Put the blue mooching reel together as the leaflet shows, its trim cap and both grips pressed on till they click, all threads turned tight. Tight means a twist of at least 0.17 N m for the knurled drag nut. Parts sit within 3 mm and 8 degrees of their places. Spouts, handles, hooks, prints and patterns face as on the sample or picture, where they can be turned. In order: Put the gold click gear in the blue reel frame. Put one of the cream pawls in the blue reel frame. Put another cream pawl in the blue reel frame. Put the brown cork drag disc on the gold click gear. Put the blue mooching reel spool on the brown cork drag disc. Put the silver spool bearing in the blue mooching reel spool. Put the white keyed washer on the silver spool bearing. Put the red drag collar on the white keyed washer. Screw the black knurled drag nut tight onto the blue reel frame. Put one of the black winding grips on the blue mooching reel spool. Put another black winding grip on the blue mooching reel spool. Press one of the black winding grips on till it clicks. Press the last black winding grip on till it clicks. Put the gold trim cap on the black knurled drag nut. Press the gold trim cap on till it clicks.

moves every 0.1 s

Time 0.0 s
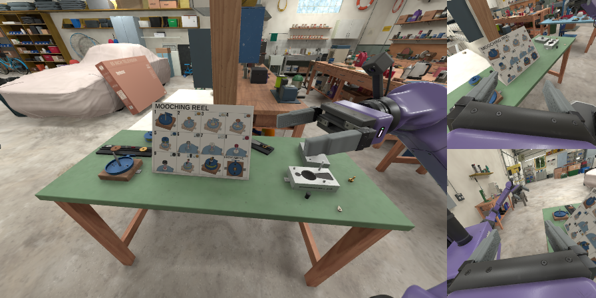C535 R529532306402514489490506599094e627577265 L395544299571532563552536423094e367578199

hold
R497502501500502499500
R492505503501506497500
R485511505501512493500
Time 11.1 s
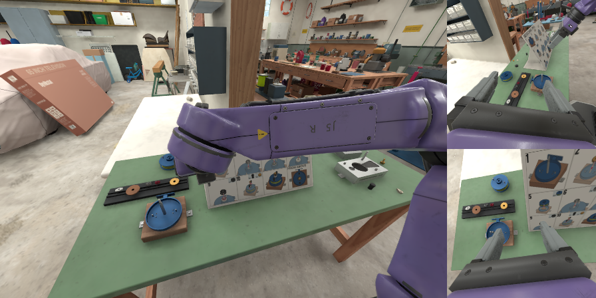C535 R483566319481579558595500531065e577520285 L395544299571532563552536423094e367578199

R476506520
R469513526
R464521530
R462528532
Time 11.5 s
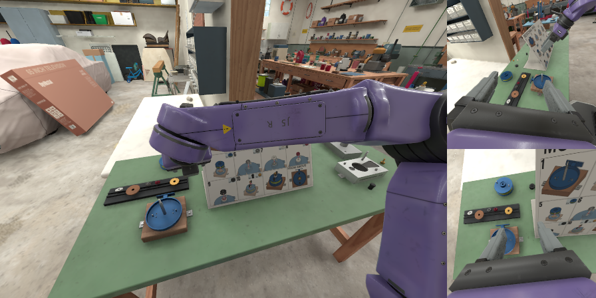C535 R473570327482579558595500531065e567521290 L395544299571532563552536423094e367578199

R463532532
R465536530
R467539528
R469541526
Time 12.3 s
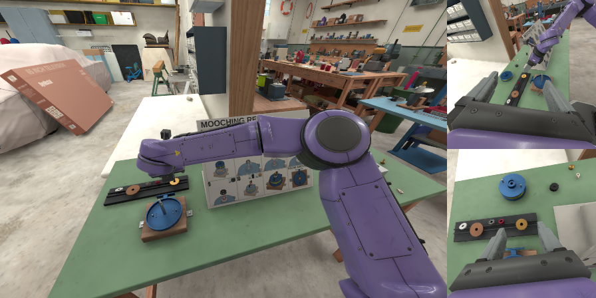C535 R452596346482579558595499531065e543535302 L395544299571532563552536423094e367578199

R492523509
R496514506501500501500
R498508503
hold
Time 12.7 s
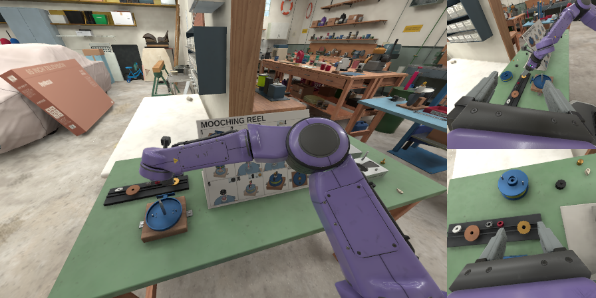C535 R449603349481579558595500531065e540538304 L395544299571532563552536423094e367578199

hold
R501500500
hold
hold
R500505503500500500485
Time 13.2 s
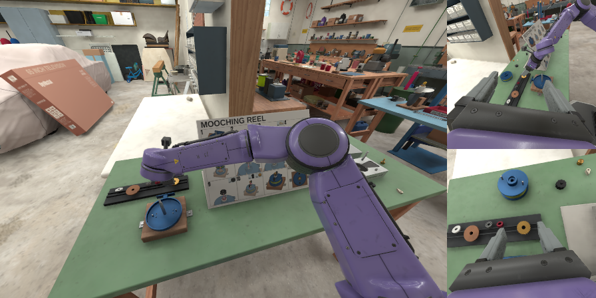C535 R449603349481579559595500531065e540539304 L395544299571532563552536423094e367578199

R499510506
R498518510
R497523513
R497523513
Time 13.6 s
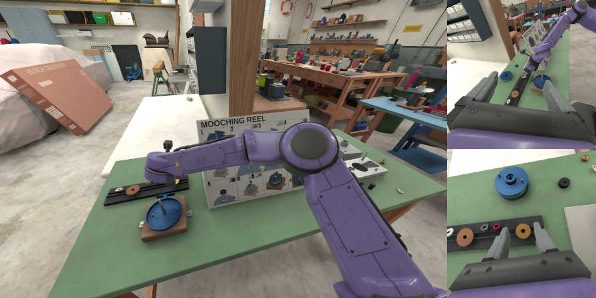C535 R449608352481579559595500531050e539542305 L395544299571532563552536423094e367578199

R498519510
R499513507
R500509504
R499505502
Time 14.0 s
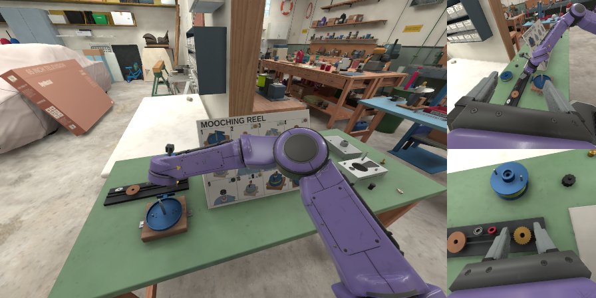C535 R448614355481579559595500531050e537545307 L395544299571532563552536423094e367578199

R499503501
hold
hold
R501499500500500500482
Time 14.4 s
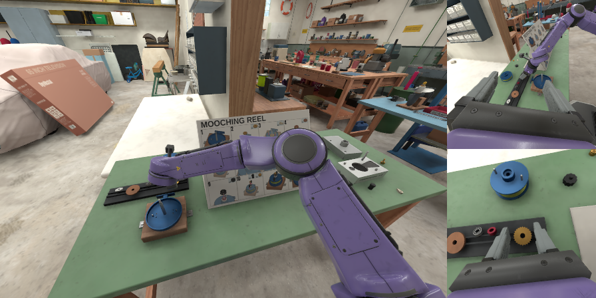C535 R448615355481579559595500531050e537546307 L395544299571532563552536423094e367578199

hold
hold
R500500500
R500500500500500500493
R500500500500500500504
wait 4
R500493500
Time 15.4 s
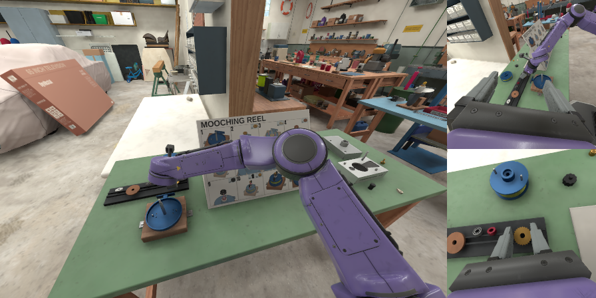C535 R448615355481579559595500531037e537546307 L395544299571532563552536423094e367578199

R500486499500499500500
R501475495500497500500
R502469488500494500500
R504467477500489500500
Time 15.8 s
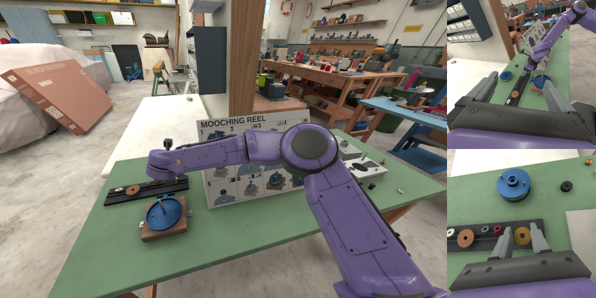C535 R448606353478579558594500535037e539543306 L395544299571532563552536423094e367578199

R505469466500483500500
R506473459500480500500
R506476457500479500500e531485495
R506479457499478500500e530488495
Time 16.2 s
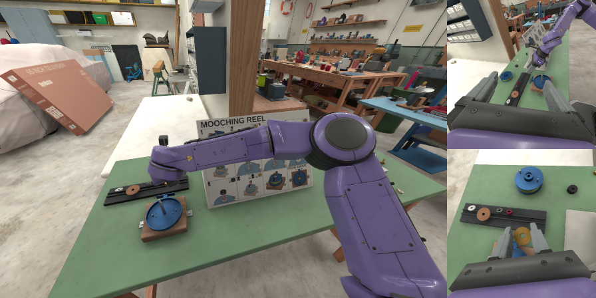C535 R450598341467578553585500553037e550536304 L395544299571532563552536423094e367578199

R506481457499478499500
R506481457499478499500
R506482457500479500500
R506485460500480500500
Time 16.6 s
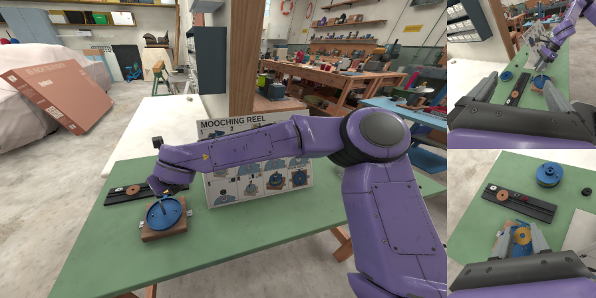C535 R452590324454579541566500575037e559534303 L395544299571532563552536423094e367578199

R505489465500483500500
R503494473499486500500
R502499481499490500500
R501502489
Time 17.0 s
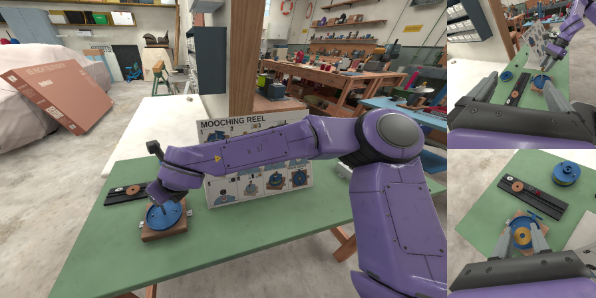C535 R453588315448579533553500585037e565534303 L395544299571532563552536423094e367578199

R501504495
hold
hold
hold
R496501503
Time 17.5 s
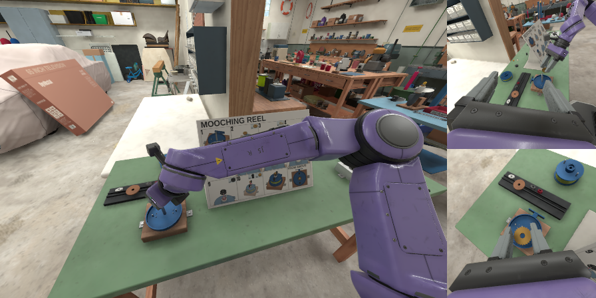C535 R453589314448579532552500585037e565535303 L395544299571532563552536423094e367578199

R491502506
R489503508
R489504507
R492504505501500500500
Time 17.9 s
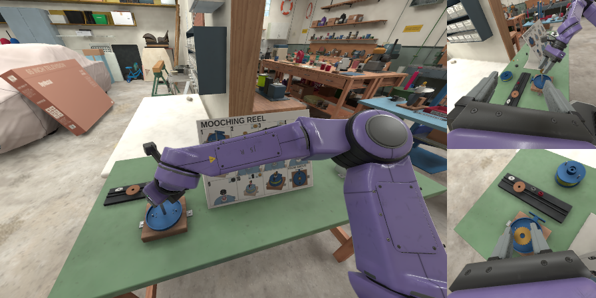C535 R450590316448579532552500585037e562535304 L395544299571532563552536423094e367578199

R495504503
R498505502
R499507501
R500510500
